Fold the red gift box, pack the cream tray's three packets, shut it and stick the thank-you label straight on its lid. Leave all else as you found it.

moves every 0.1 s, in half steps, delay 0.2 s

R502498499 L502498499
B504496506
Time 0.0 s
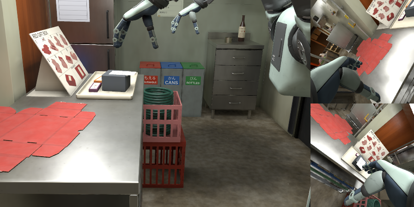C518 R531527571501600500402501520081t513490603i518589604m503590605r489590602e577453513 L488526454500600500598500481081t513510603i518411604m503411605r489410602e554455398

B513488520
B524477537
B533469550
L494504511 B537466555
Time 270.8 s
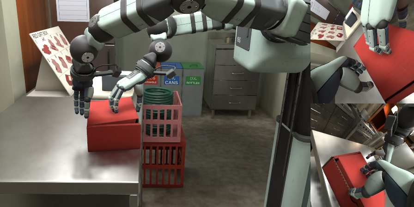C518 R481575465493600496411492456058t513505605i518575605m503577605r489574603e510521544 L452575456498598482528484406035t513485605i518437606m503437605r489436602e517493418

R512510503508500485500i500502500e497484487 L503508497
R510508502505500489500m501501501e501492488 L503492497
Ri500500501m501500501r500501499e501498494 L503472497t500498500i500498500m500501500r500501500
R506488501m501498501e499482498 L507454496500498502500t500496500i500505500m500505500r500504500
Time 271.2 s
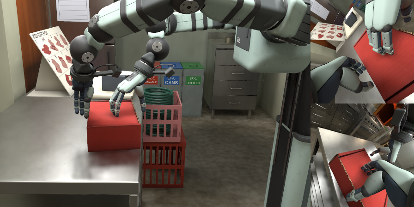C518 R483576466503600502410504456076t513496605i518583605m503586604r489582603e509517540 L452575455498598482528483406037t513485605i518434606m503437605r489436602e517492418

R506466501500498498500i500499500e494460500 L517448492503496505500t500496500i500505500
R502448509498496501500t500503500i500495500m500494501r500496500e497440514 L539452475508492510500i500505500
R496444524494492507500t500507499i500492499m500491500r501493500e494438538 L563458456513488516500t500497500m500501500
R486454546490486514500t500510500i500491500m500489500r500490500e499454578 L575462449514486518500t500490498i500505499m500502499
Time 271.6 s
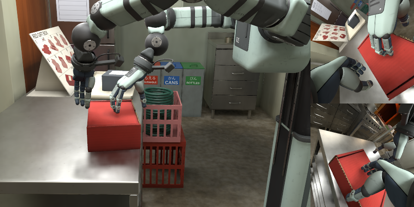C518 R483572466504600502411505455074t513496605i518582606m504584605r489583602e509512539 L454566454496598483531485406029t513481605i518438606m503441605r489440602e520487415

R479466567485480519500t500510500i500490500m500489500r500489500 L576464451514484518500t500499500i500502500m500499500
R471476579480478520500t500510500i500490500m500489500r500489500 L576466453516484519500t500502500m500499500e598516401
R468478583480478522500t500511500i500490500m500489500r500488500 L571468456514486518500e601530410
R471478579481476524500t500510500i500490500m500489500r500490500 L549478471510490511500
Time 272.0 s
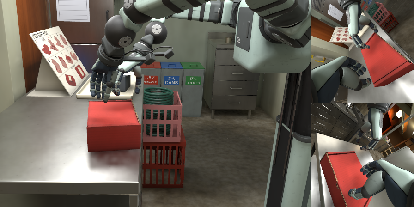C518 R479563476493600493417491446052t513506605i518571606m504572605r489571602e509503556 L469558442484598493543500410022t513476604i518442605m503442605r489440602e537483391

R472476577481476524500t500509500i500495500m500495500r500495500 L522492487
R470478579482478522500t500503500i500496500m500496500r500497500
R468480578482478522500t500503500 L499500504
R480486555487484517500t500505499i500495499m500497499
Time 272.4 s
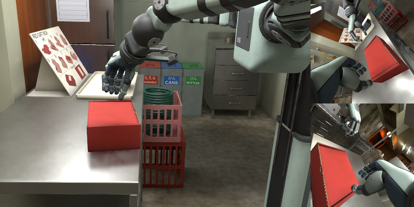C518 R471557495477594476432467434030t513518605i517561606m504561606r489561602e521509590 L477555437477597498548509413027t513480604i518441606m503441605r489440602e552487379

R495492521t500501500i500499500m500499500
Rt500501500
Rt500499500
hold
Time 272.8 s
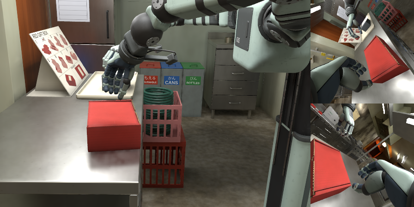C518 R468555502472591469440458432025t513521604i517558605m504559605r489560602e527511597 L477555438478597497548508412027t513480604i518441606m503441605r489440602e552487379

R501500502
hold
L501498504
hold
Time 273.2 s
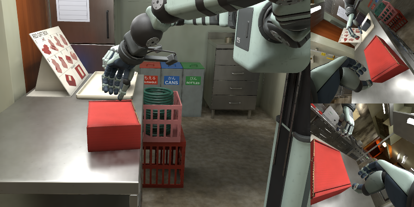C518 R467555502472591469440458432026t513520604i517559606m504559605r489560602e527511597 L477555438478597497548509412027t513480604i518441606m503441605r489440602e552487379

hold
R501498502
B494504493
B484511481
B476516471
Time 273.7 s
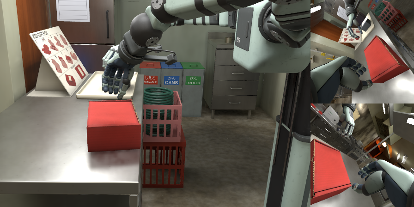C518 R468555502472591469440458432026t513520604i517559606m504559605r489560602e527511597 L477555438478597497548509412027t513480604i518441606m503441605r489440602e552487379

B477516473
B486509485
hold
B500500499
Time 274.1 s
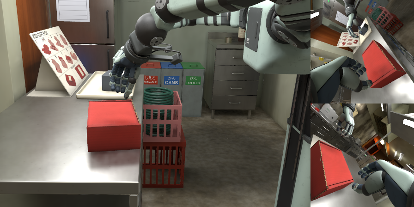C518 R478555506470591471435458436026t513520604i517559606m504559605r489560602e543511597 L482554441477597499541509409027t513480604i518441606m503441605r489440602e553487377

B500501498
B499501497
B497502496
B495503495
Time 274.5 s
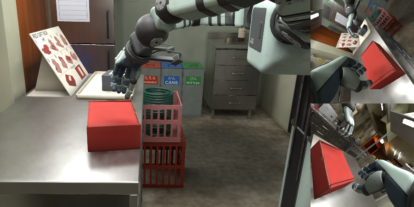C518 R477556507470591471434459437026t513520604i517559606m504559605r489560602e546511596 L481556442478598499540508409027t513480604i518441606m503441605r489440602e552487377

R504498499 B494504495
B494504494
B494504493
L502500502 B494504492
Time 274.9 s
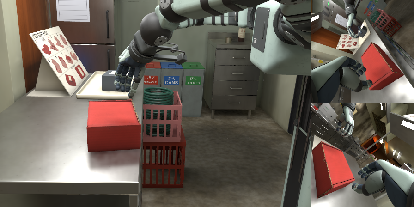C518 R481555507469591472434458438026t513520604i517559606m504559605r489560602e549511596 L484555442477597500539509408027t513480604i518441606m503441605r489440602e553487376

B494504492
B493505491
B492505490
B491505490
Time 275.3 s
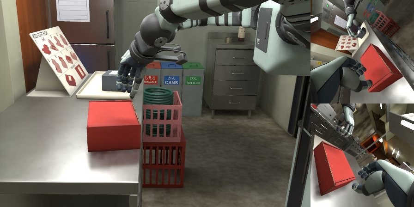C518 R483555508469591472432458440026t513520604i517559606m504559605r489560602e555511595 L485555443478597500537508407027t513480604i518441606m503441605r489440602e552487376

B491506490
B491506490
B491506489
B491506489
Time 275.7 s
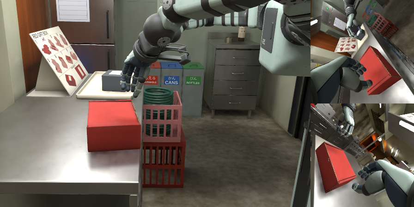C518 R487555509468591473430458442026t513520604i517559606m504559605r489560602e560511595 L487555445478597501534508406027t513480604i518441606m503441605r489440602e553487375

B491506489
B492506490
B492506490
B491506490
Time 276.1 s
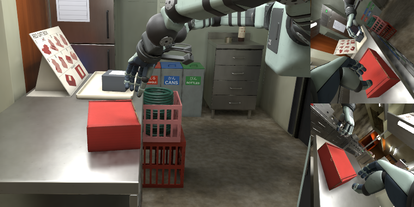C518 R492555511467591474428458444026t513520604i517559606m504559605r489560602e568511593 L489555446478597501531509405027t513480604i518441606m503441605r489440602e553487374

B491505490
B492505490
B493505491
B493505492
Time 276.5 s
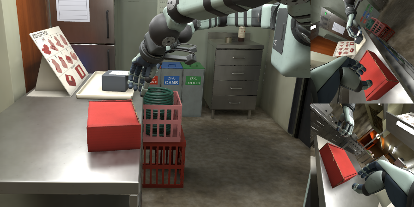C518 R496555511466591475427458446026t513520604i517559606m504559605r489560602e574511592 L492555447478597502528509404027t513480604i518441606m503441605r489440602e553487373

B493504492
B494504493
B495504494
B495503494
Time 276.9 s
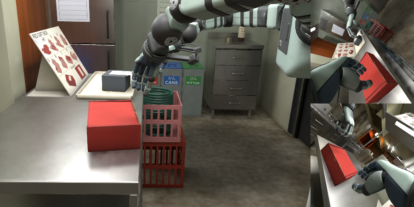C518 R500555512466591476425458448026t513520604i517559606m504559605r489560602e580511591 L494555448478597503526509404027t513480604i518441606m503441605r489440602e553487373

B496502495
B497502496
B497502497
B498502498
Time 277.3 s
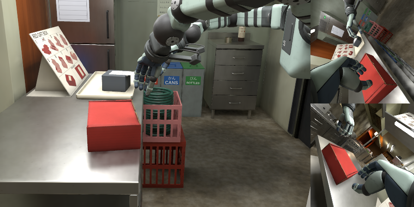C518 R502555513465591477425458449026t513520604i517559606m504559605r489560602e584511590 L495555448478597503524509403027t513480604i518441606m503441605r489440602e553487372

B499501499
hold
hold
hold
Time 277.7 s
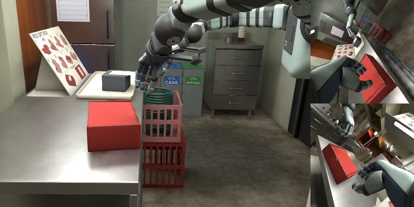C518 R503555513465591477424458450026t513520604i517559606m504559605r489560602e585511589 L496555448478597503523509403027t513480604i518441606m503441605r489440602e553487372

hold
hold
hold
hold
hold
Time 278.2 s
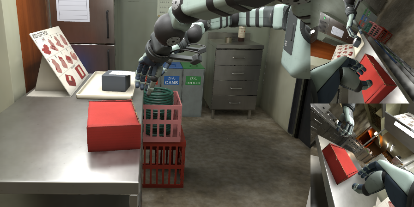C518 R503555513465591477424458450026t513520604i517559606m504559605r489560602e585511589 L496555448478597503523509403027t513480604i518441606m503441605r489440602e553487372

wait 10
E488496
E461488
E428479
E404472
E399470
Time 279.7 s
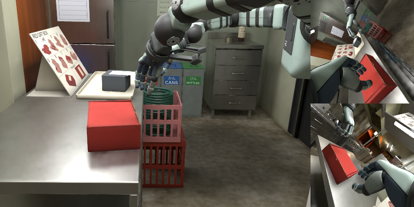C518 R503555513465591477424458450026t513520604i517559606m504559605r489560602e585511589 L496555448478597503523509403027t513480604i518441606m503441605r489440602e553487372

E415474
E447484
hold
hold
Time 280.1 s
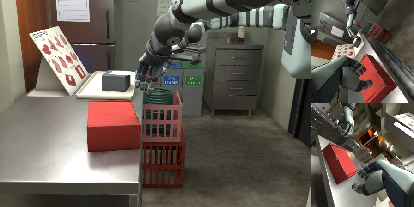C518 R503555513465591477424458450026t513520604i517559606m504559605r489560602e585511589 L496555448478597503523508403027t513480604i518441606m503441605r489440602e553487372

hold
hold
hold
hold
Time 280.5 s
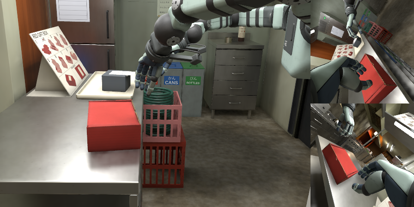C518 R503555513465591477424458450026t513520604i517559606m504559605r489560602e585511589 L496555448478597503523509403027t513480604i518441606m503441605r489440602e553487372

R500498542499510503500
R500498583499520503500
R500496602499524506500
R500496602499524506500
R498498600498524504500
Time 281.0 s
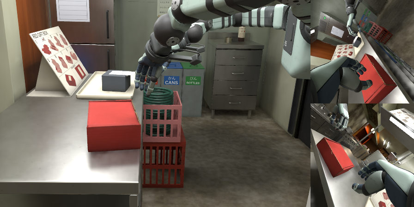C518 R502555524462590480420457458026t513520604i517559606m504559605r489560602e590511592 L496555448478597503523509403027t513480604i518441606m503441605r489440602e553487372

R496498596498524504500e547510518
R496498596499526506500
R499500597500526504500
R499498597500524504500
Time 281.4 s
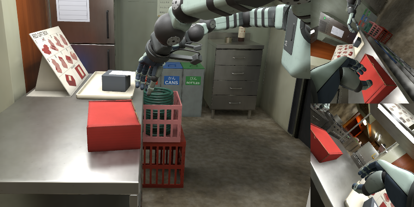C518 R501555546456589487416454473026t513520604i517559606m504559605r489560602e602512597 L496555448478597503523509403027t513480604i518441606m503441605r489440602e553487372

R497496598500524504500
R496498596499524506500
R496498596499524506500
R494502596499524506500
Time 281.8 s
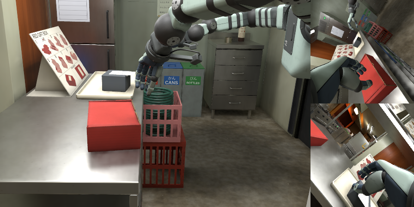C518 R500554568451587495414451489026t513520604i517559606m504559605r489560602e610512599 L496555448478597503523508403027t513480604i518441606m503441605r489440602e553487372

R489508592500524507500
R478526578501520513500
R465540562501514521500e473538491
R457552541502510522500
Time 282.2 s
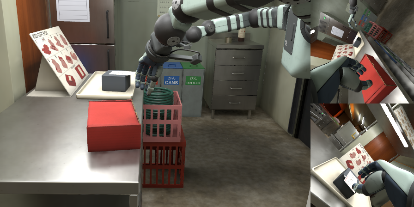C518 R498556589446584503416446505026t513520604i517559606m504559605r489560602e613512600 L496555449478597503523508403027t513480604i518441606m503441605r489440602e553487372

R456556520502506522500
R473534505502502515500
hold
R503496498
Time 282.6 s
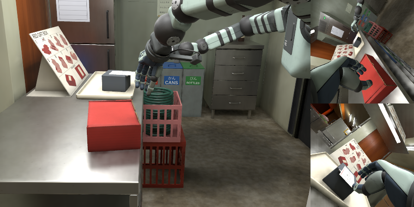C518 R488567597435575508425434509026t513520604i517559606m504559605r489560602e605521597 L495555449478597503523508403027t513480604i518441606m503441605r489440602e553487372

hold
hold
hold
R499498498
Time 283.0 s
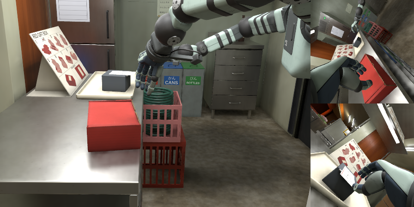C518 R488567597434574508426433509026t513520604i517559606m504559605r489560602e604522596 L496555448478597503523509403027t513480604i518441606m503441605r489440602e553487372

R500498496
hold
hold
hold
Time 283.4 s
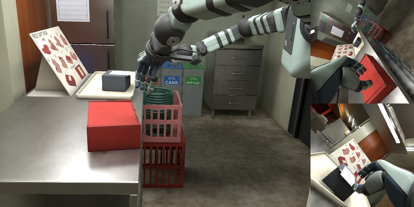C518 R487567597434574508426433509026t513520604i517559606m504559605r489560602e603522596 L496555449478597503523508403027t513480604i518441606m503441605r489440602e553487372

E508501
E532503
E564507
E595510
E613512
